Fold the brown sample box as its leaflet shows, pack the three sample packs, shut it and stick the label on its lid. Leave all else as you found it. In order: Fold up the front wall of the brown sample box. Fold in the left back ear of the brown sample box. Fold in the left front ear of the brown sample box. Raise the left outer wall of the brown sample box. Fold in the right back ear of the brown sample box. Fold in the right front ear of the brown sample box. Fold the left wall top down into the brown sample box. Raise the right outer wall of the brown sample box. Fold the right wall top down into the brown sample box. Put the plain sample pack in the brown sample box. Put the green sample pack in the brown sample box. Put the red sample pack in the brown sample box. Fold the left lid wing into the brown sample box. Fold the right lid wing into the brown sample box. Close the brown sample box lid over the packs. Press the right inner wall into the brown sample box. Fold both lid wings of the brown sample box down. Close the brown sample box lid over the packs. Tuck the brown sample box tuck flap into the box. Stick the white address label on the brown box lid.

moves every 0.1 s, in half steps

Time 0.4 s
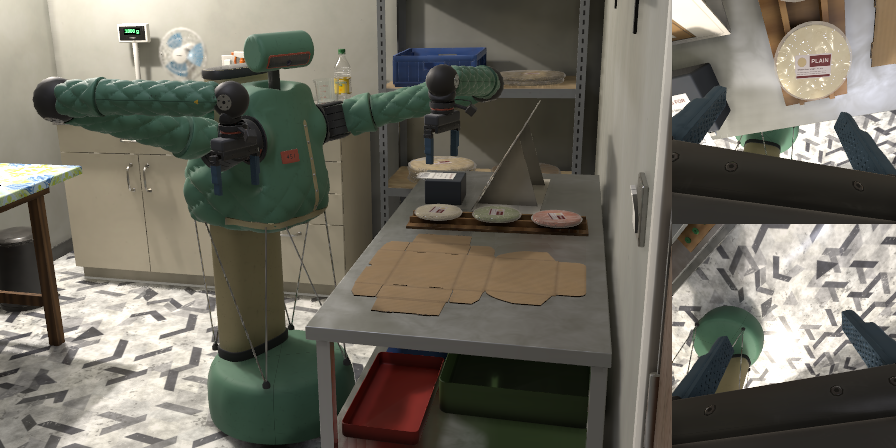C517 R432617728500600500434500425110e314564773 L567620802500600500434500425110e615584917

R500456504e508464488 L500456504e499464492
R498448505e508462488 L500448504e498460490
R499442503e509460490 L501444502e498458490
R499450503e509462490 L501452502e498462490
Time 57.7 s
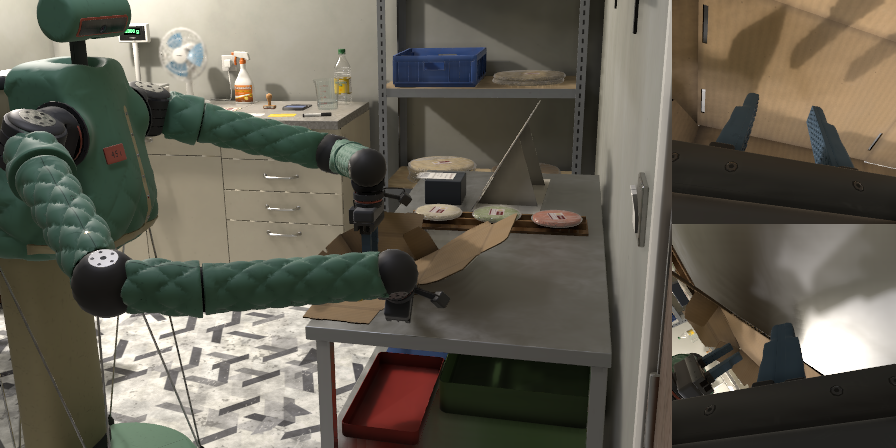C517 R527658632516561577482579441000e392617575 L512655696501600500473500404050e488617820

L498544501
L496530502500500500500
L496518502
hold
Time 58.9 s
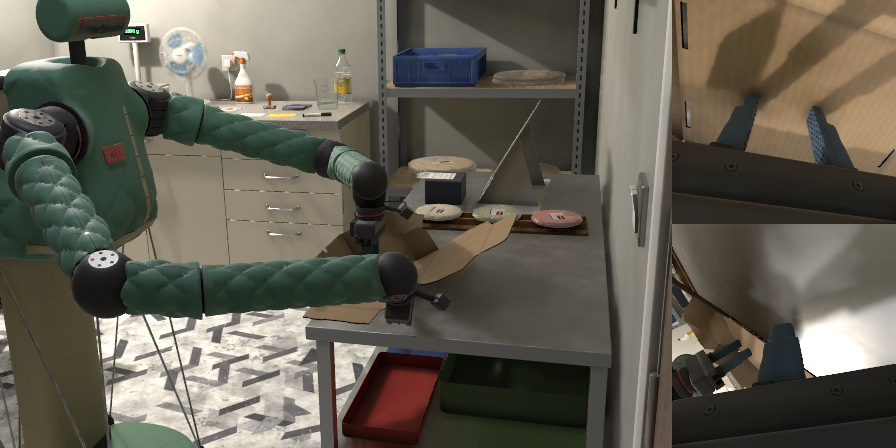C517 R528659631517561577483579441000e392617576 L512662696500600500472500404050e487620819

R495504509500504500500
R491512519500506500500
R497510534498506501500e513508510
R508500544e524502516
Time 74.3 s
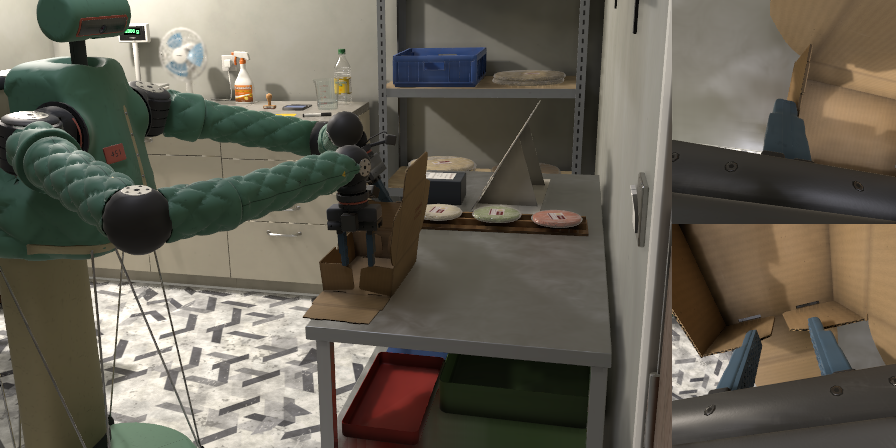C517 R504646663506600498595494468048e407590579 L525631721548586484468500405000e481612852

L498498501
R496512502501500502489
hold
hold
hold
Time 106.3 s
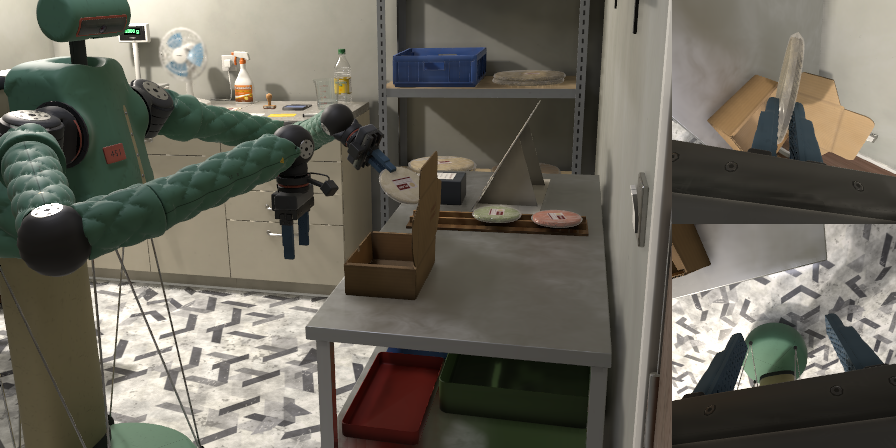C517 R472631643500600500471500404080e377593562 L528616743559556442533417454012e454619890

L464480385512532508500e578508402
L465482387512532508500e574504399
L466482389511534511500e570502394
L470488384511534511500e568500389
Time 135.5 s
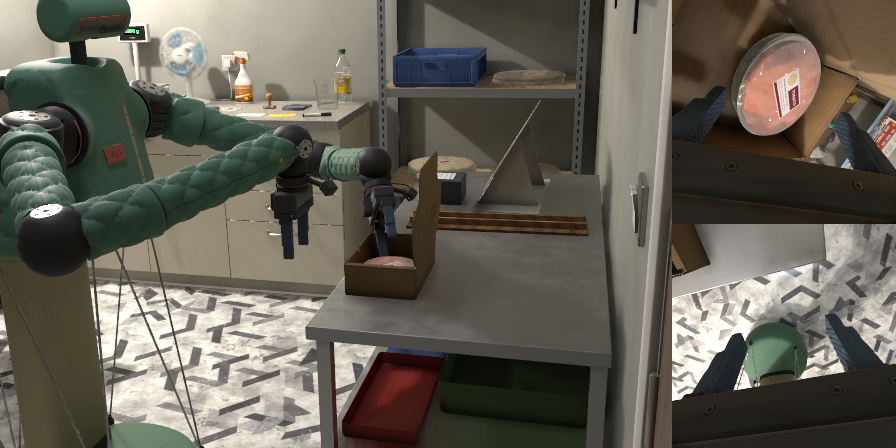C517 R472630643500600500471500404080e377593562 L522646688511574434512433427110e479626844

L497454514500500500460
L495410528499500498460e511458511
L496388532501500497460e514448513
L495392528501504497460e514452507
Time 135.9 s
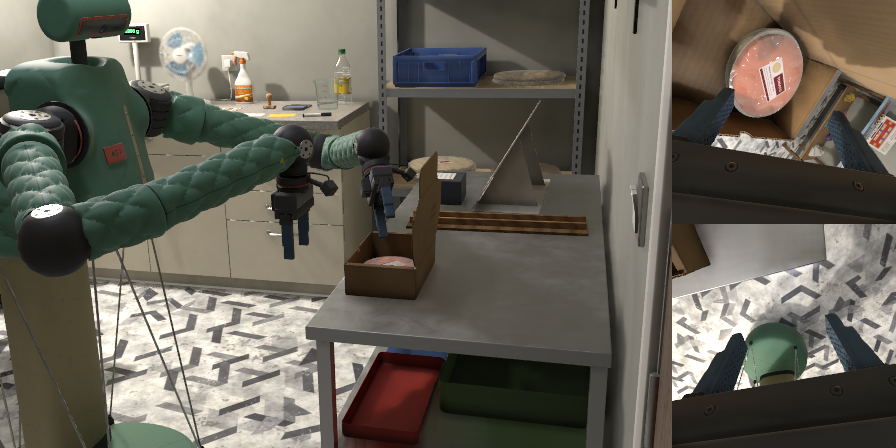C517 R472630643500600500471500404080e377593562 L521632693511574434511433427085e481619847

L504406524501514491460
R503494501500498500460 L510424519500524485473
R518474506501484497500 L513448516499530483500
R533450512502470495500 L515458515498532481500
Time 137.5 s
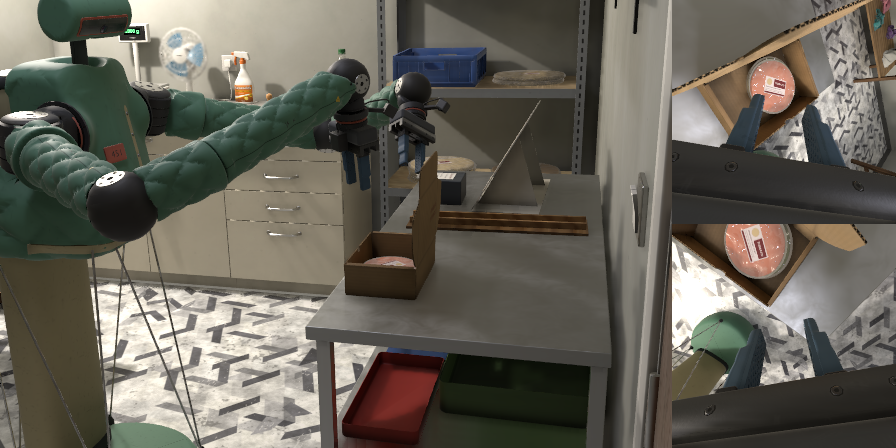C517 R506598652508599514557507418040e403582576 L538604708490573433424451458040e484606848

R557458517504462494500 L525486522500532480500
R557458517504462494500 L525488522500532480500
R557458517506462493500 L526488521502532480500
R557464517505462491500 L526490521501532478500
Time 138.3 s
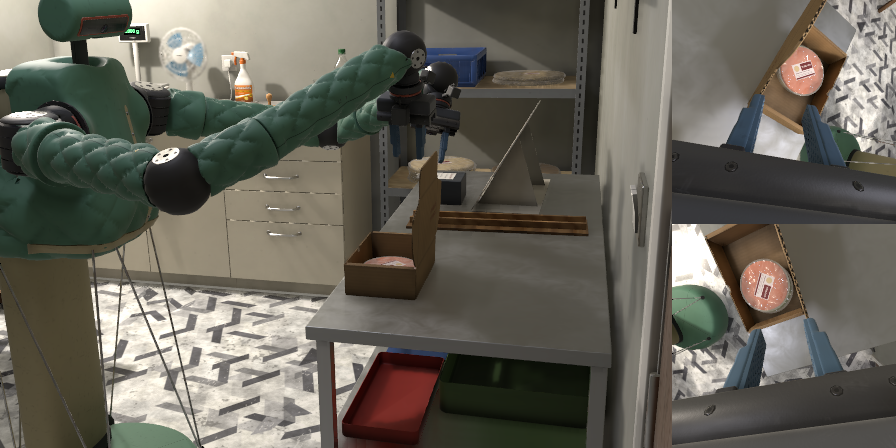C517 R533586659505597524592505462040e423577593 L550601717482578439403478500040e486603844

R537500510502478495500 L520512517500532480500e509498475
L520516516500532480500e508496477
L520520516501532478500
L517518514500530480500
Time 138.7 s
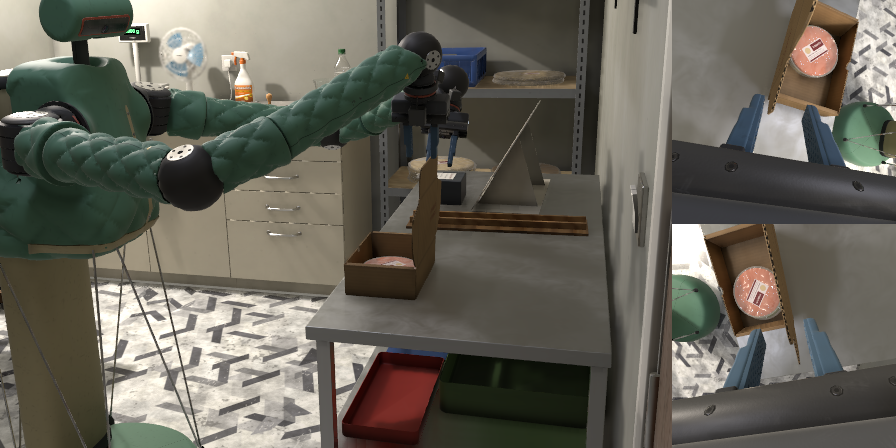C517 R538586661505597526596503472040e427577597 L555606721480580444403492524040e487602842

R497498499500500500500 L511510511502518488500
L504504505
R497498499
L497498499500500500500
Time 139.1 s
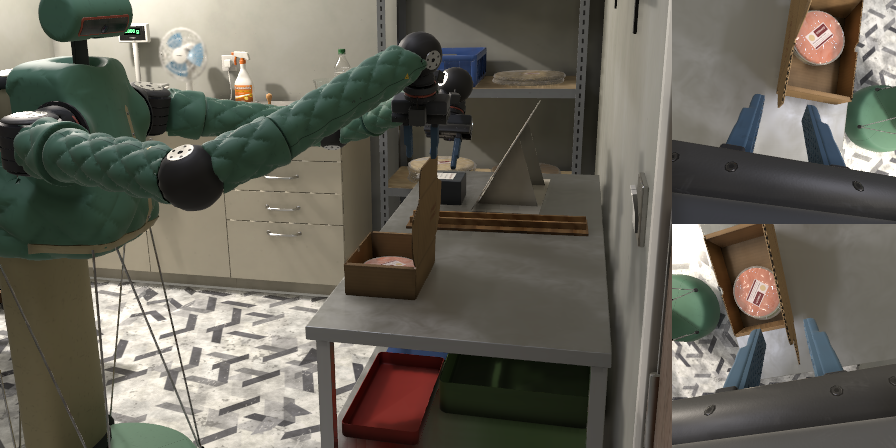C517 R538587661504597526596503472040e427577597 L557607722479582446405497532040e487602841

hold
hold
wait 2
L497496497
L494494496
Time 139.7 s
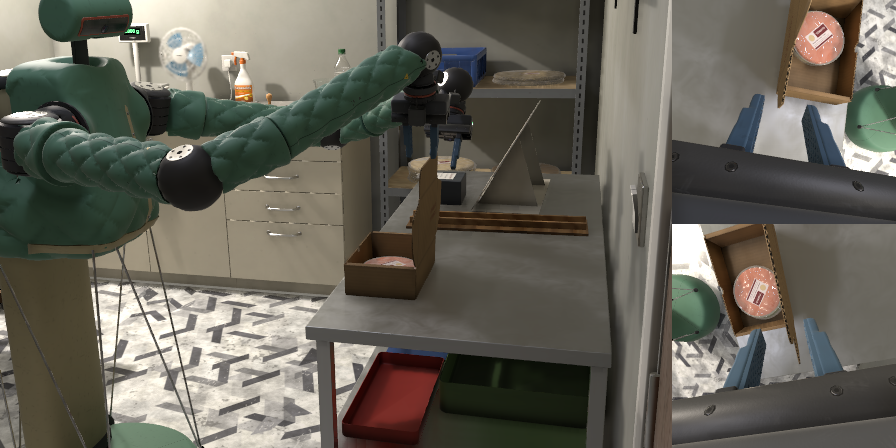C517 R538586661505597526596503472040e427577597 L557607722479582446405497532040e487602841

hold
hold
hold
R503526507501500502500e513510516 L492526482500496500500
R508554514502500504500 L487552464501494502500
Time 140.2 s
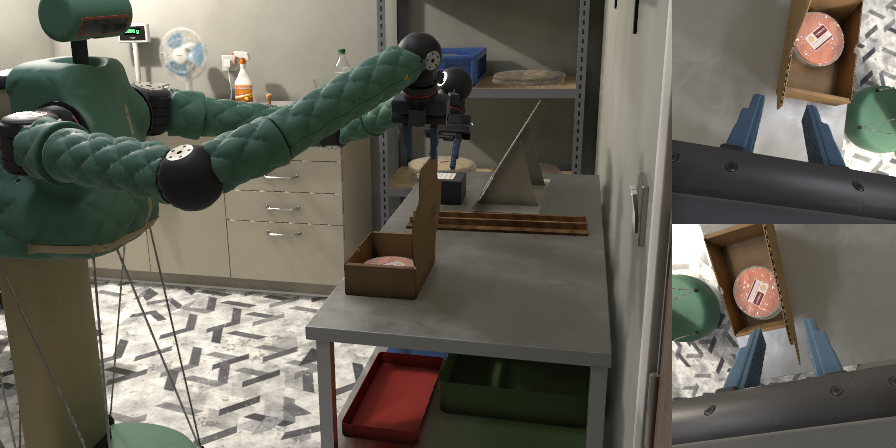C517 R538587661505597526596503472040e427577597 L556607721479582446405497532040e487603841

R506560515 L485558461501494502500
R502544510 L489536470
R496522506 L490518482
hold
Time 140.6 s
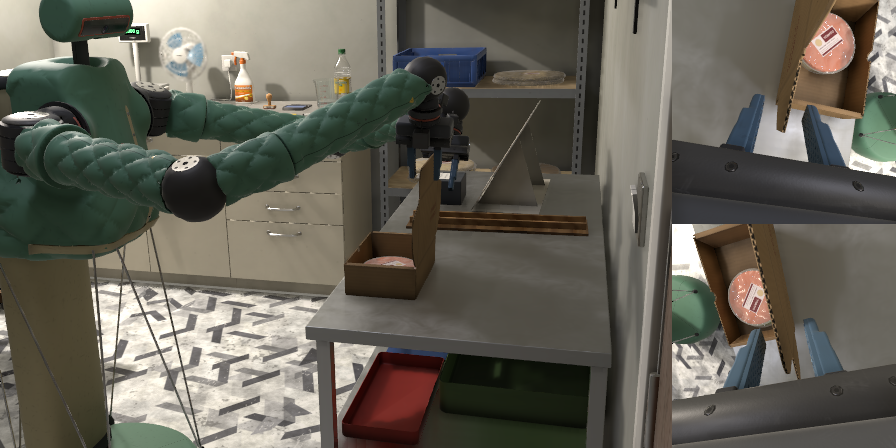C517 R540599664503596526596505472040e428582598 L554619714480582446404496528040e487608839

L496494500
R497496499500500500460 L496496502500500500460
hold
hold
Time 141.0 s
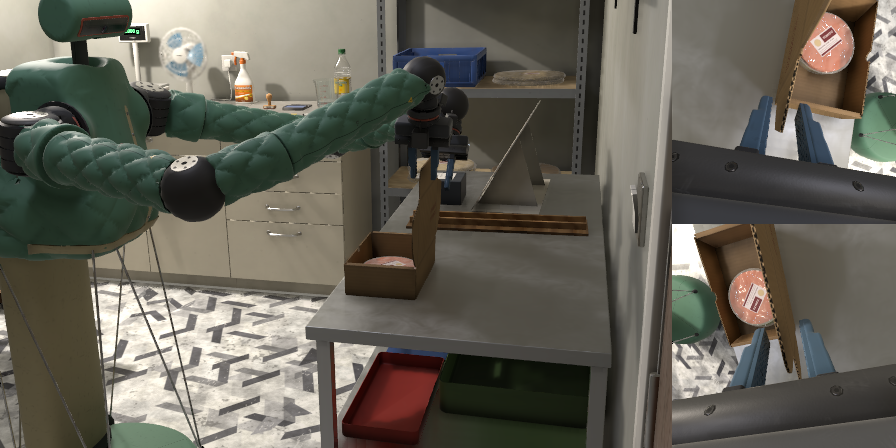C517 R540599664503596526596505472021e428582598 L554619715480582446404496528014e487608839

hold
hold
hold
R496496500500500496500
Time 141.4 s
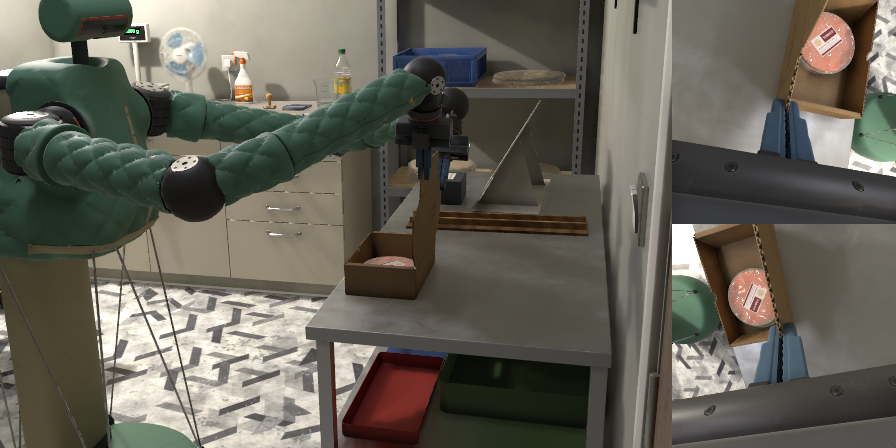C517 R540599664503596526596505472002e428582598 L554619714480582446404496528002e487608839

R492496501496500484500
R488496503492500471500
R484498503490500465500 L497496497
R484498503489500463500
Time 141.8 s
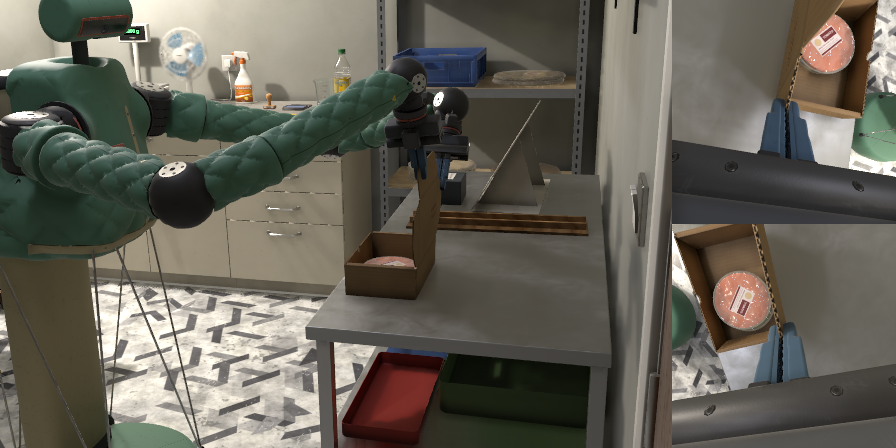C517 R538599664517596522595490472002e422584592 L554619715480582446404496529002e487608839

R484500504491500463500
R486502504491500463500e469520472
R486502504489500463500e469520474
R486504504490498461500e470522476
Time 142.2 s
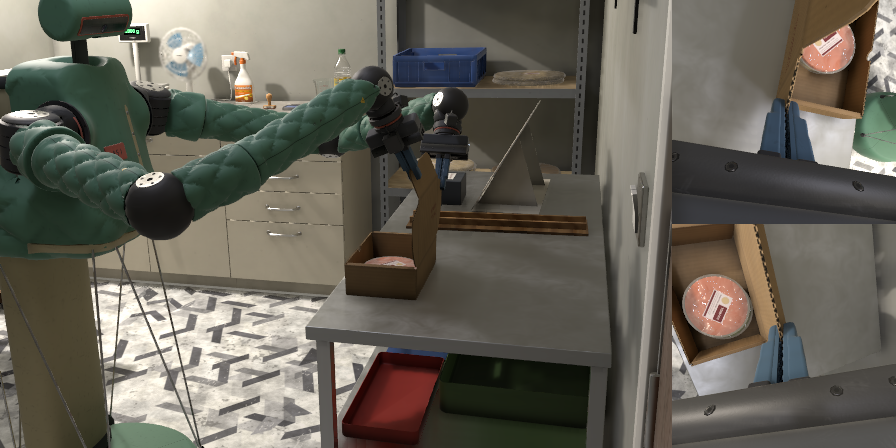C517 R536599665542590514589463473002e414586585 L554619714481582446404497529002e487608839

R487506505488498462500
R489506505488498462500
R488508503491500463500
R488508503491500463500
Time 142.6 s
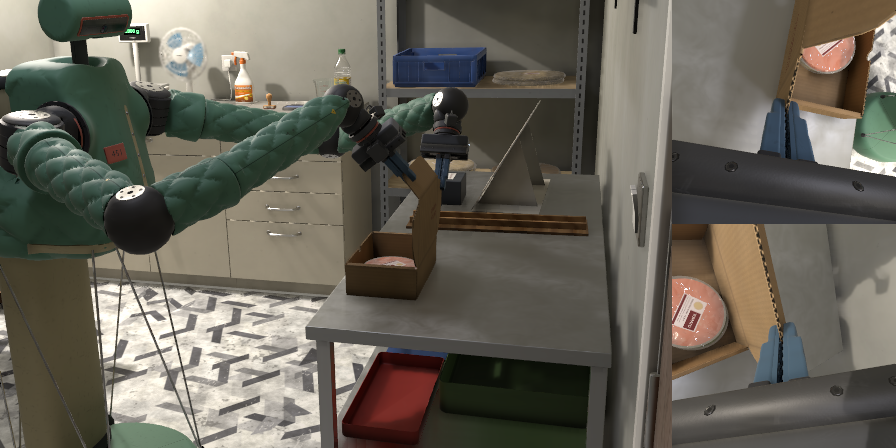C517 R533601665567574507573435478002e406591579 L554619714481582446404497528002e487608839

R488508503489500463500
R491510504490498465500
R493510503489498463500
R493512503489498463500
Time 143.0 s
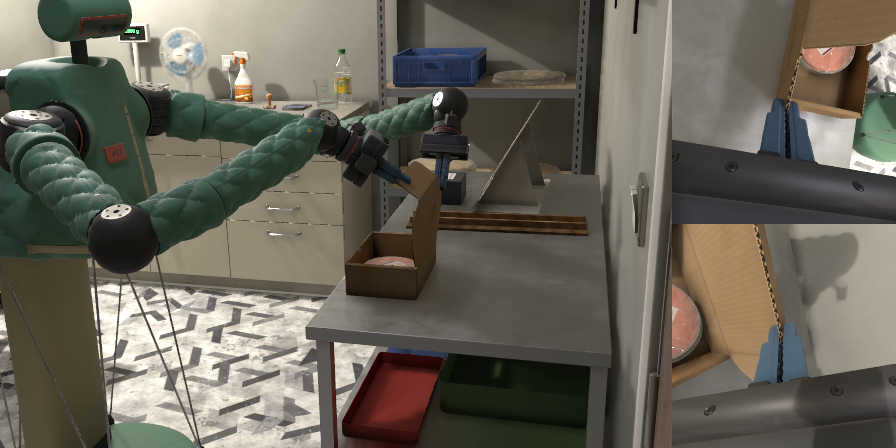C517 R532603666585553501552416484002e400599575 L554619714481582446404497528002e487608839

R493512503490500465500
R493512503489500463500
R494512502489500463500
R496514502490498465500
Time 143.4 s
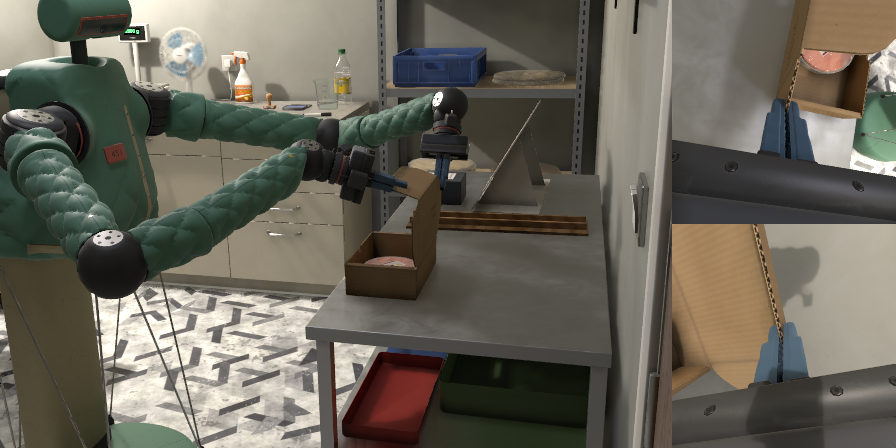C517 R530605666595531498531405491002e394610575 L554619714481582446404497529002e487608838

R496514502490498465500e485558511
R496514502489500463500e483562512
R498514501489500463500
R498514501490500465500
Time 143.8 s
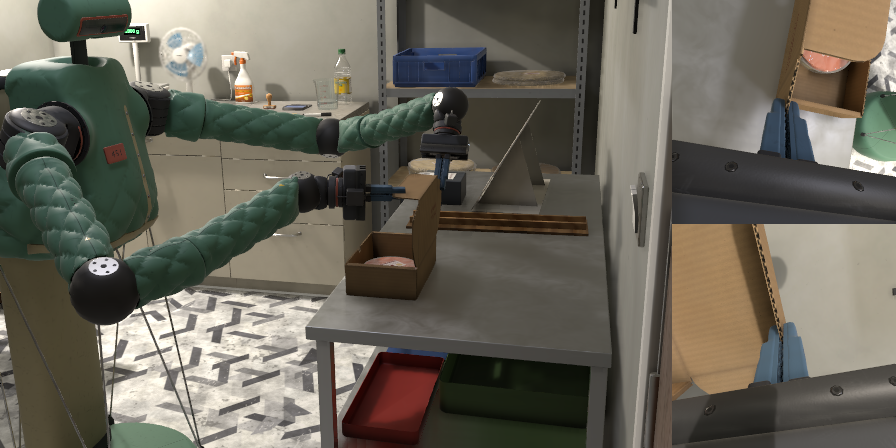C517 R530608666600500497500400500002e390623576 L554619714481582446404496528002e487608838

R500514500490500465500
R502514499489500463500
R502512499489500463500
R502512499490500467500e496558532
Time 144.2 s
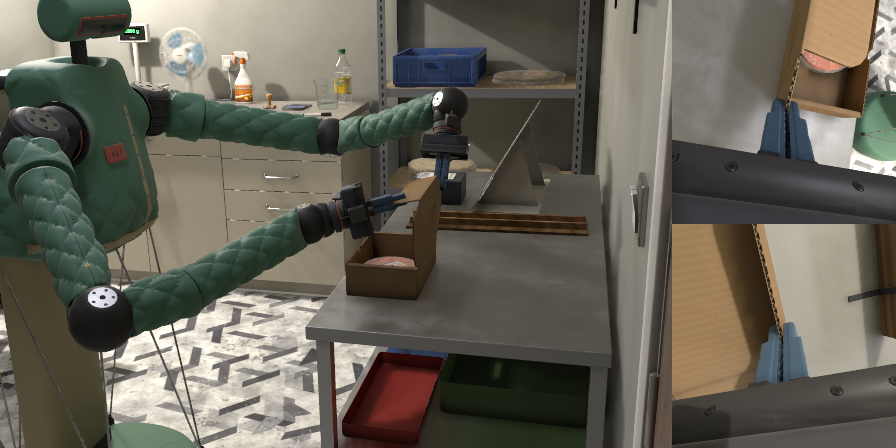C517 R530610666596473499474404508002e385638581 L554619714481582446404496528002e487608838

R500508500494502481500e503534523
R498502501498502496538
R498496501504502516500
R498490501509500531500
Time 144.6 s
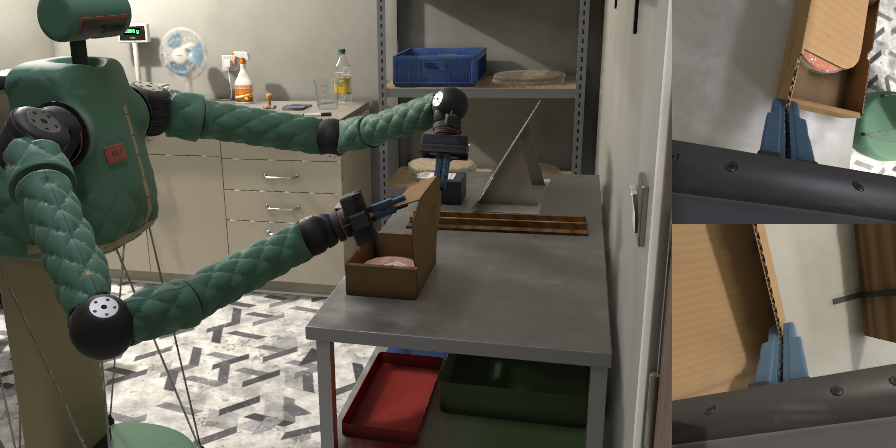C517 R530611666595469499469405509003e385640582 L554619714481582446404496528002e487608838

R498486501512500538500
R496484500512500538500e524432479
R494486501512500538500e524430481
R494482501510500539500
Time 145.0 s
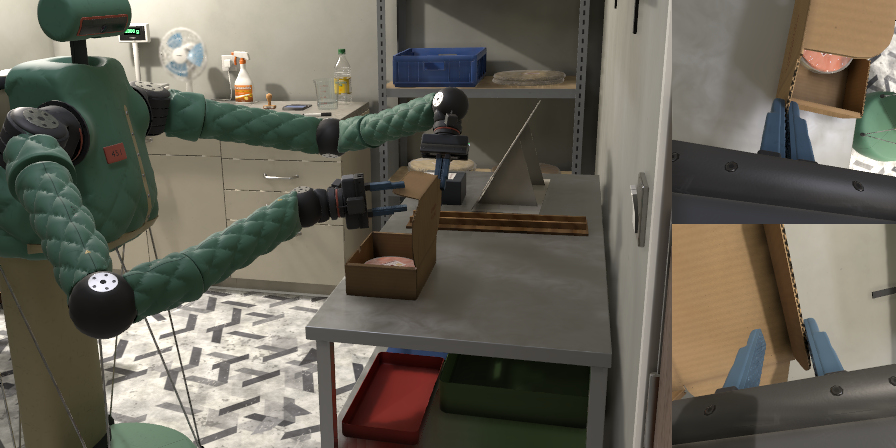C517 R530609666600495497495400501040e389627577 L554619714481582446404496528002e487608838

R491482499510500539500
R489480500512500538500
R487478501512500538500
R487474501510500539500
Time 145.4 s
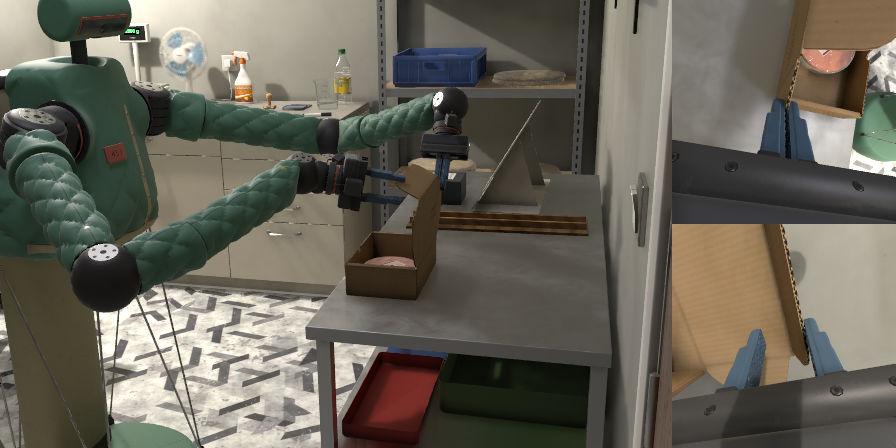C517 R528605666597523498523403493040e392613574 L554619714481582446404496528002e487608838

R482472499510500539500
R480468498512500538500
R480464498512500538500e522438500
R481460495512500538500
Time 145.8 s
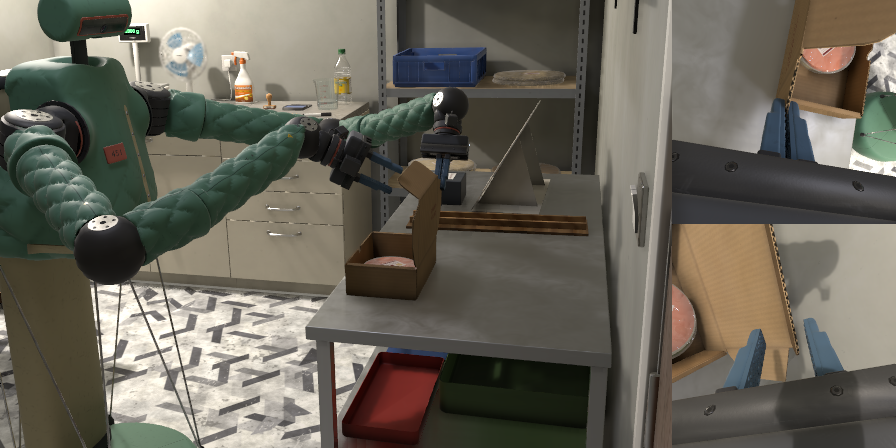C517 R525601666589546501545412486040e396599573 L554619714481582446404496528002e487608838

R490460487515496535500
R500462478519494533500
R506468469520494531500
R509474466521494528500
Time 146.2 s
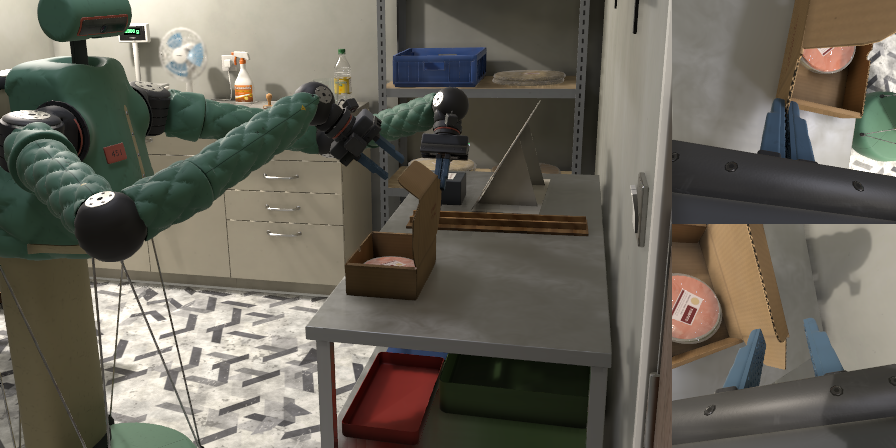C517 R525592661573568511568430478040e397590572 L554619714481582446404496528002e487608838

R510486463521494528500
R510498461519494529500
R511508459519492529500
R512512458521492528500
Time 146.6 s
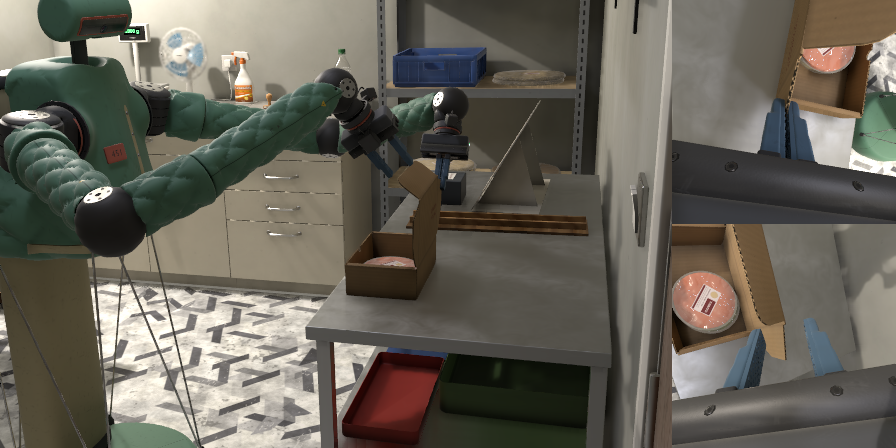C517 R527592653556579525582450473040e397589572 L554619714481582446404496528002e487608838

R511514459521494528500
R511514459519494529500
R508518462518494527500
R507522466519494529500e528508521
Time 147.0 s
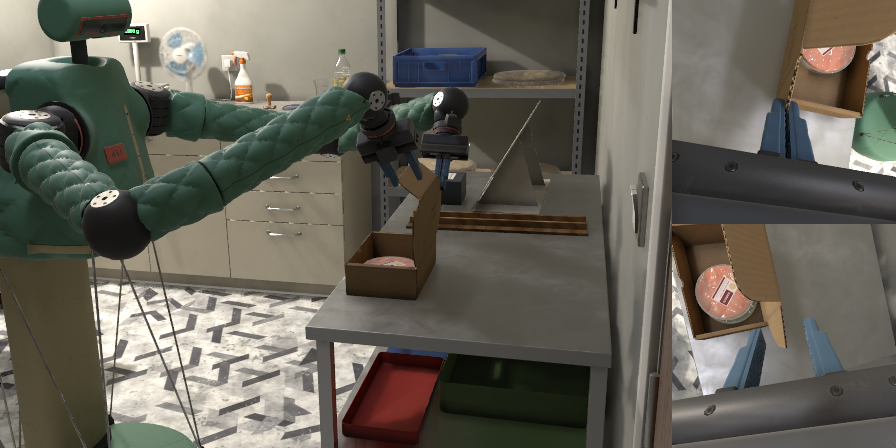C517 R530595645540584537591470471040e400591574 L554619714481582446404496528002e487608838

R505530472519494529500
R504534474519494529500
R503540477518494527500
R502540480517494525500
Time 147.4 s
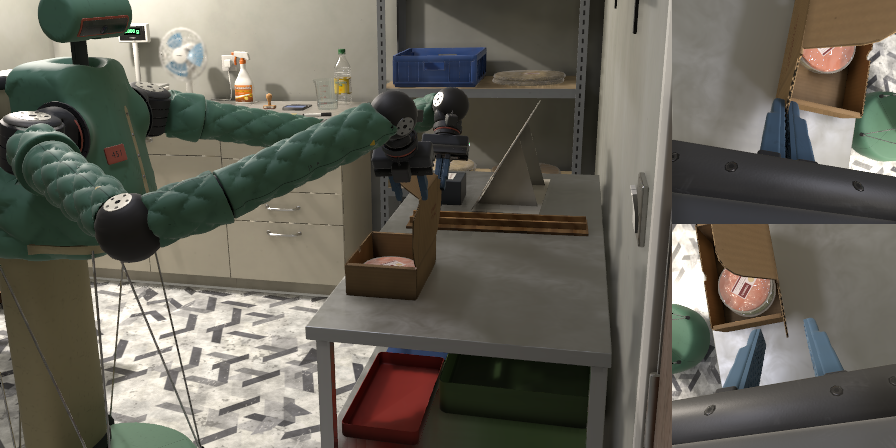C517 R532604638518583552596496473040e404593577 L554619714481582446404496528002e487608838

R500524489512496517500
hold
hold
R496496502
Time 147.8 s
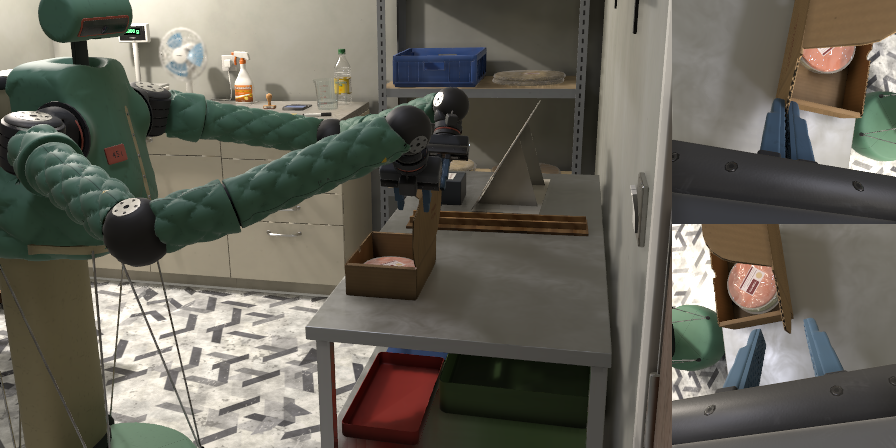C517 R532607637510582557597505475040e406595579 L554619714481582446404496528002e487608838

hold
hold
L498496501
R499498503 L499496503
R499498503
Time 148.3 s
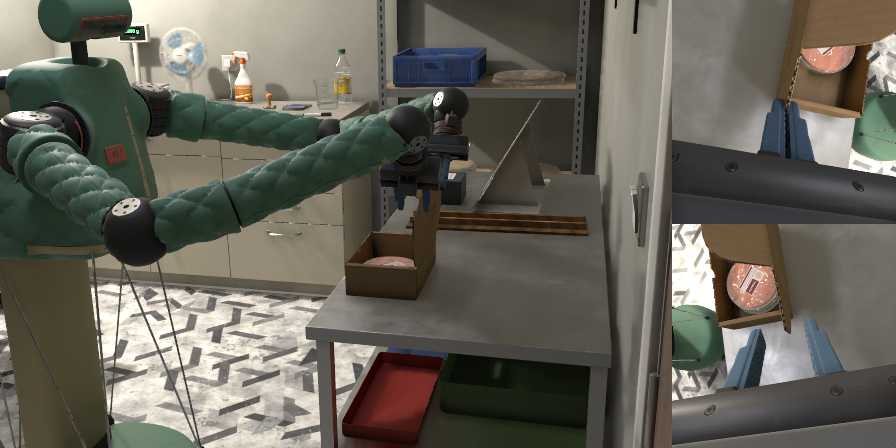C517 R532607637511582557597505475040e406595579 L554619714480582446404496528002e487608838

hold
hold
R500524522499500498500
R503550538498500494500
R505556542
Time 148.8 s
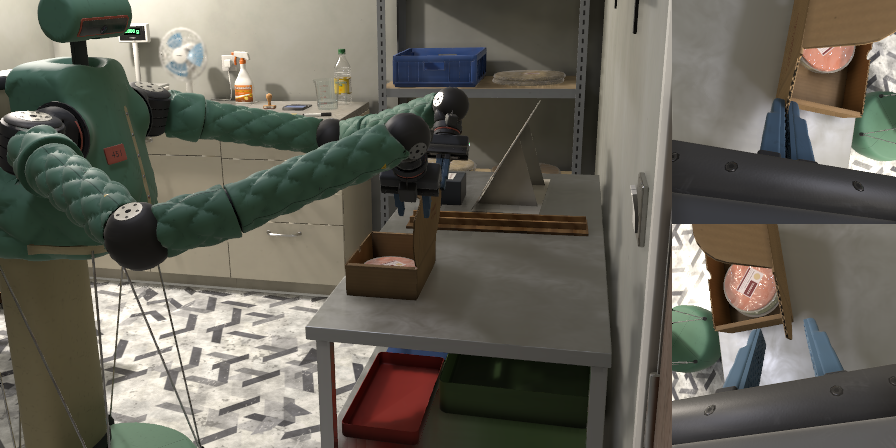C517 R532613641512582556597503475040e406599580 L554619714481582446404496528002e487608839

R504536529e517522519
R502520519e515508515
Re514506513
hold
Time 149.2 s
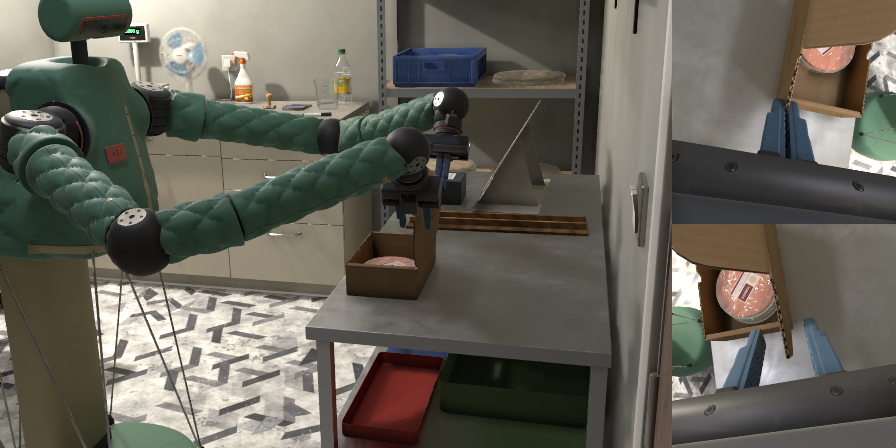C517 R533619645513582556597502475040e406601581 L554619714480582446404496528002e487608838

R498496501500500500460
R498496501
hold
hold
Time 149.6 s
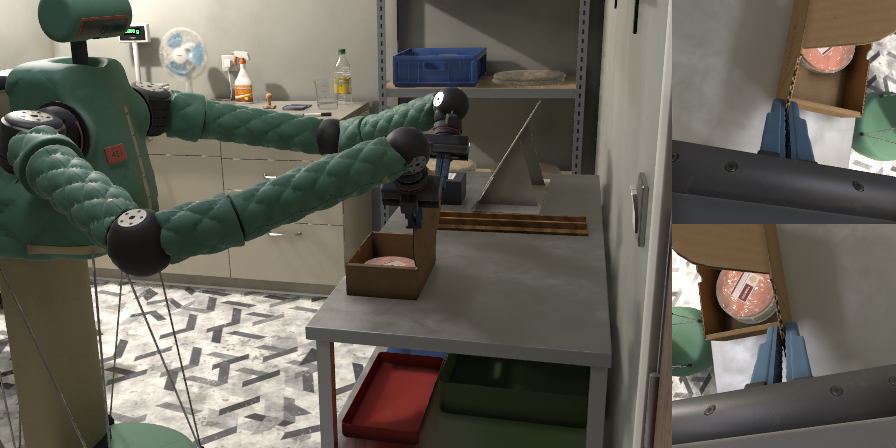C517 R533618644512582556597502475002e407601581 L554619714481582446404496528002e487608838

R496496502500504500500 L496496502498498501500
R491496504501516497500 L492494501497488497500
R485496506500530496500 L486494502497478493500
R482496508499538494500 L482494503497468493500e488508529
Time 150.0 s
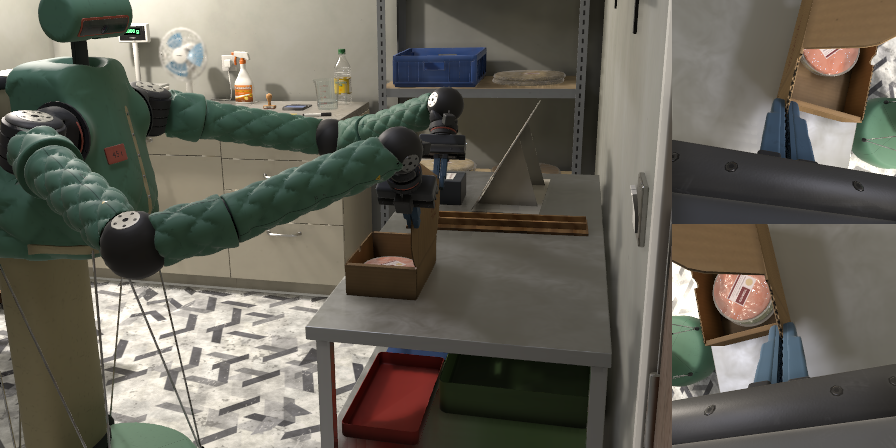C517 R532618645520582554593501464002e403601578 L553619715487582445402499521002e486609842

R482498510500540496500 L481496502496462495500e488506529
R484498509501538497500 L483496501497460497500
R485498511501538497500 L483498501497462497500
R485498511501538497500 L482498499497462497500
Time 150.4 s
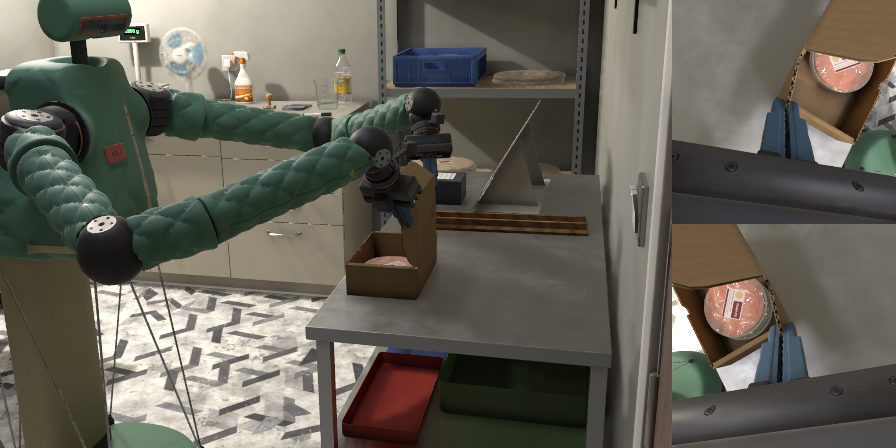C517 R529619646537581545579498439002e395602573 L550618715506582443400502493002e482609851

R485498511501538497500 L482498499497462497500
R486498513501538497500e491496493 L481496497497460497500
R488498512501538497500e497498497 L481496497497462497500
R488498514501538497500e503504503 L483498496497462497500
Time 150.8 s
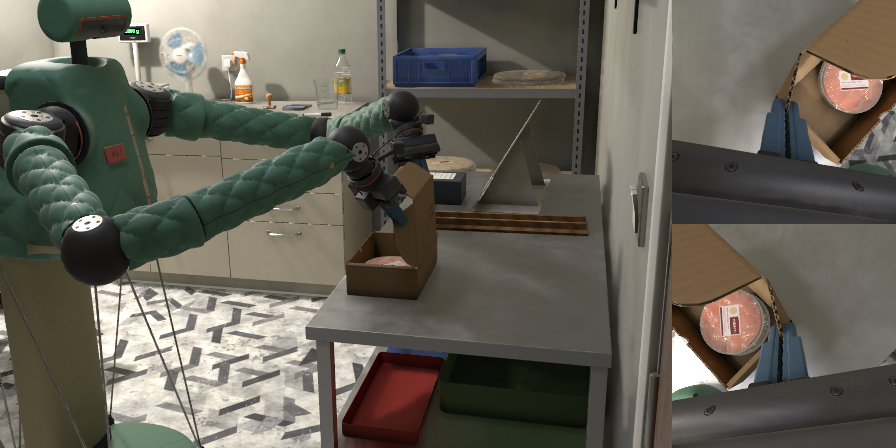C517 R526619648551580533559496419002e390600570 L546619715524580445406504465002e481609855

R488500514501538497500e507508506 L485500496497462497500
R488500514501536497500e509508507 L484500494497464497500
R490500513503538497500e513512510 L484498494497462497500
R491500515503538497500e519512514 L484498494497462497500
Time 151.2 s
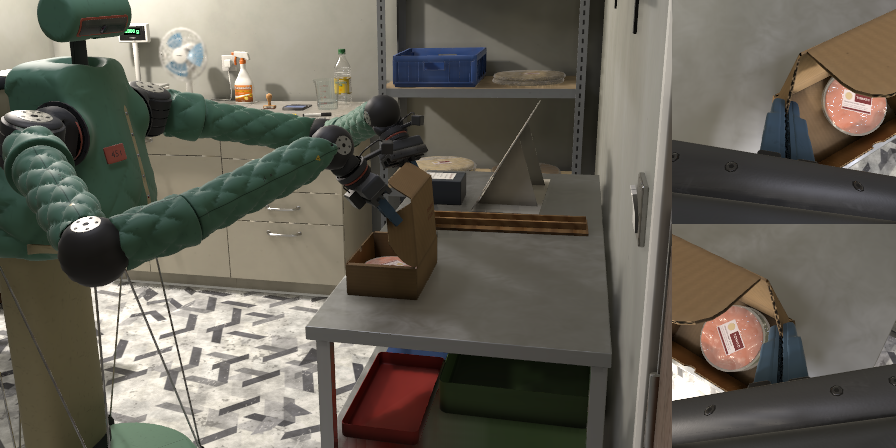C517 R524619651560578518534495406002e390601570 L543619714541578452420505440002e480610855

R492500517502538495500e525512518 L486500493495462498500
R494500516502536495500 L486500493495462498500
R494502516503538497500 L488500492495462498500
R496500515503538497500 L487500490495462498500
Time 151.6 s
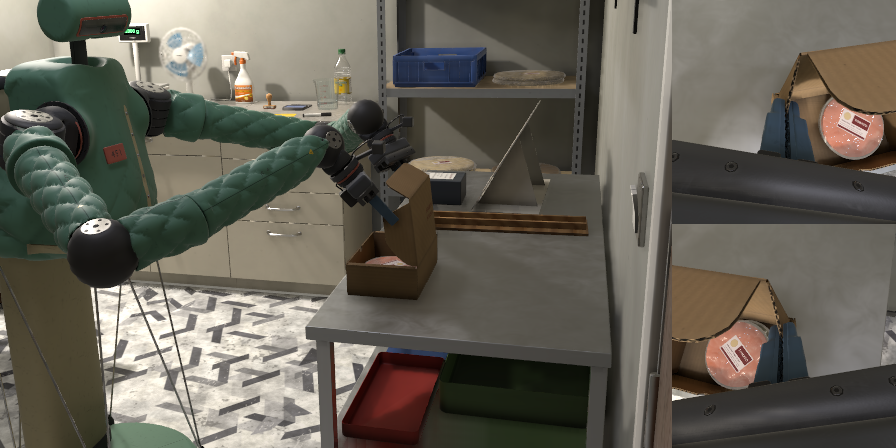C517 R523619654566575501506496400002e393603572 L541619712554575463440504420002e481613850

R496500515502538495500 L489500489495462498500
R496500515504536494500 L489498489495464498500
R497500514504536494500 L489498489495464498500
R497500514504538494500e540514533 L489498489495462498500e513512449
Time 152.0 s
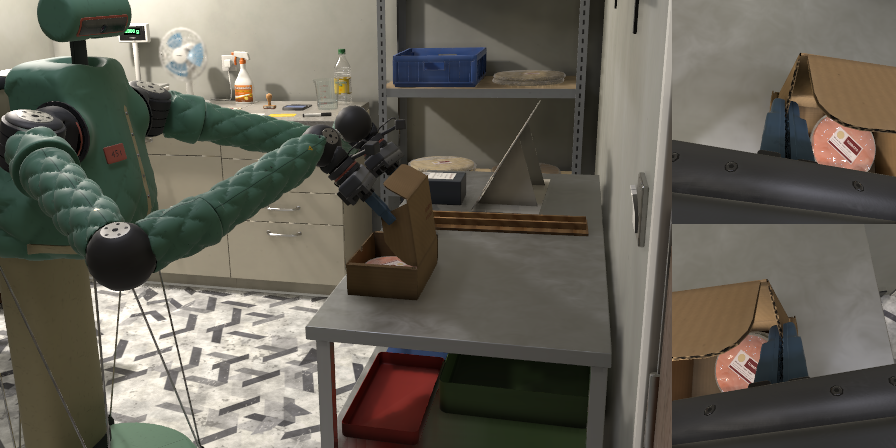C517 R523620656566573484478499403002e400606577 L539620710564573477465501406002e483616842

R497500514503536492500e537514530 L490500491494464496500
R486506513498520481500e511522515 L481506497491480484500
R475514513492506471500e481534495 L472512505490494472500
R468520511489500463500e467540490 L467518510489500463500
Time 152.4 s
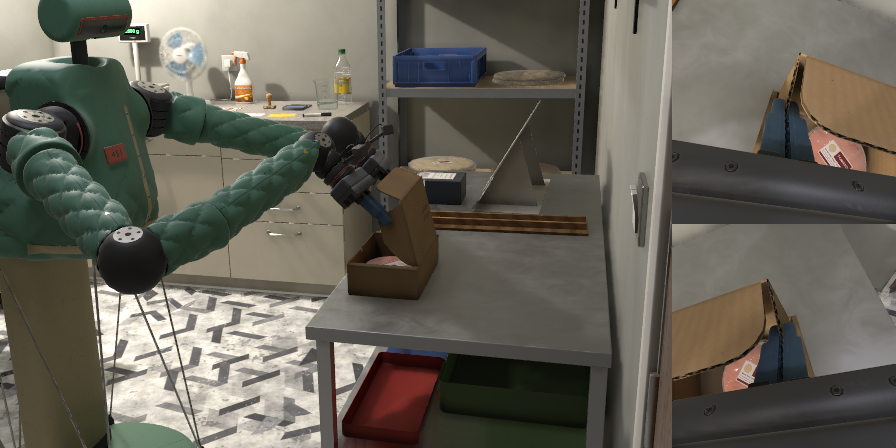C517 R520622659572563472462503408002e401609579 L535622710576563484481497402002e483620839

R470522511489500463500 L469520509489500463500
R471528508489500463500 L471524508489500463500
R475530507489500463500 L475528507491500463500
R475532508488500462500e470550500 L476530506490500461500e475542524
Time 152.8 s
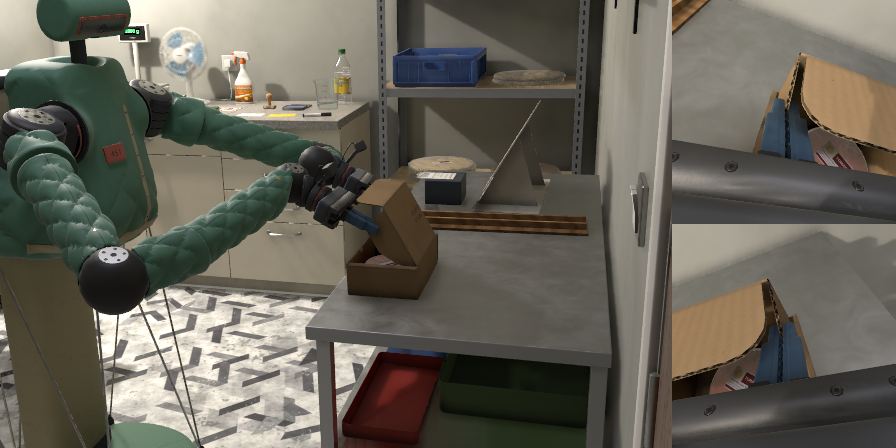C517 R514627661586539468463506407002e393618577 L530627711590540480480495402002e477628846

R477530508489500463500e475546502 L477528508488500462500
R479534507489500463500e474550505 L479532507489500463500
R481534506490500465524e478548509 L481530506491500465500
R486522504492500477500 L488518503494500476500
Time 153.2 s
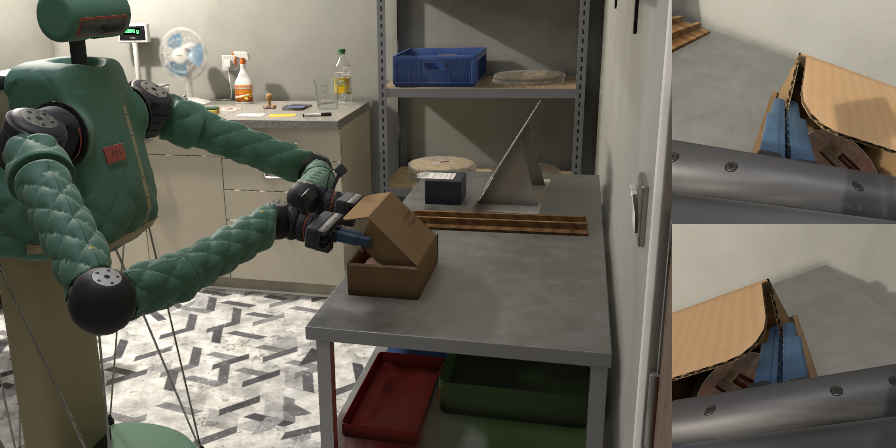C517 R511633662593516466464508407002e388627577 L526633712596516478479492403002e472636850

hold
L498498501
R493498503
R455494517
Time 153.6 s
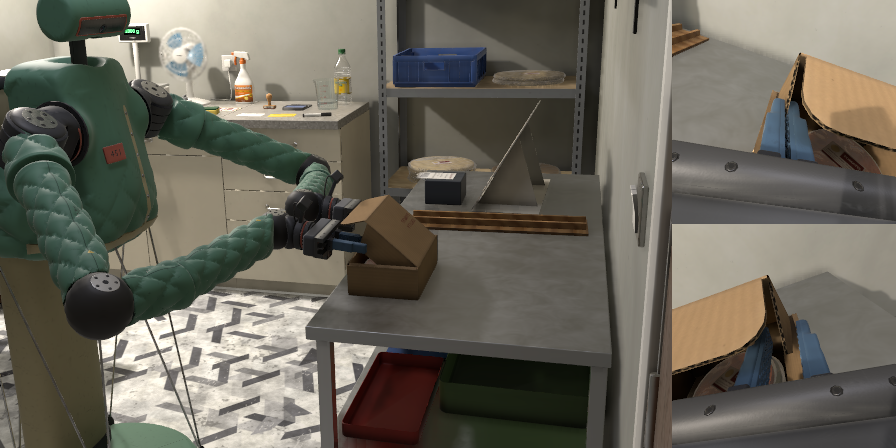C517 R510635662594509466465508407026e387629577 L525635713597509477478492403002e471637851

R418488522e476508490
R417480488e452490468
R440468445501500502500e437464453
R462450451504500514500e459450459
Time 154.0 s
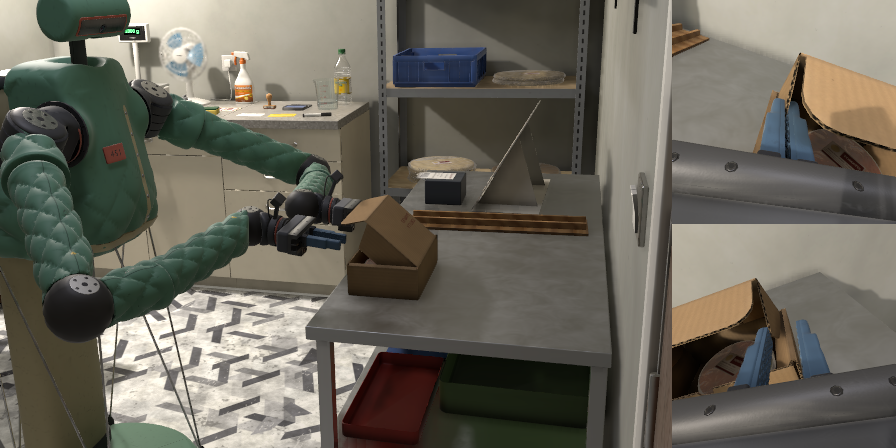C517 R495632660593510466465508407026e377627571 L525635713597509477478492403002e471637850

R473432483507498527500e496444476
R488430518510498533500e534448494
R495430530509498535500
R509440537509496537500
